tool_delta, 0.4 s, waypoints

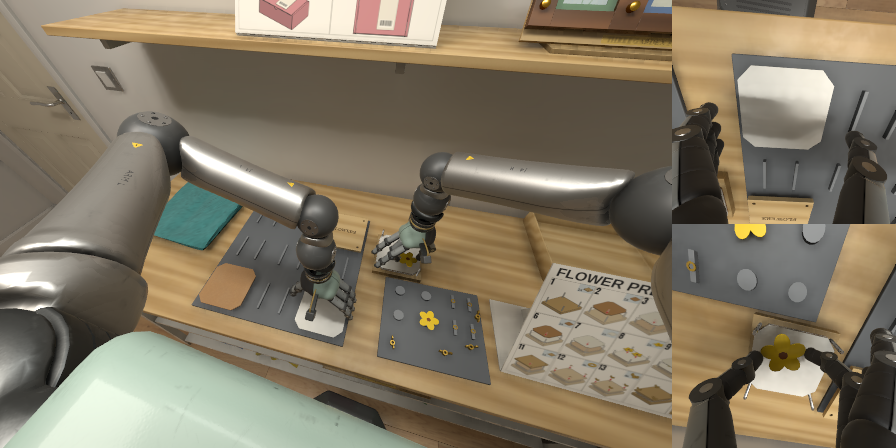R 211 601 395, 0 100 0, -100 0 -7, 47, tips 0 -34 144, 23 95 135, 0 31 146, -23 96 135. L -37 619 273, 1 100 1, -97 0 26, 126, tips 0 81 141, 23 -80 143, 0 -80 144, -23 -79 143. Base. Head 19 49. Camera 691, 0 75 66, 100 0 0

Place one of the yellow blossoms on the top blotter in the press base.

R438533507500499500485t500501500i500500500m500497499r500499500 L500501500t500500500i500500500m500500500r500500500 B500500500
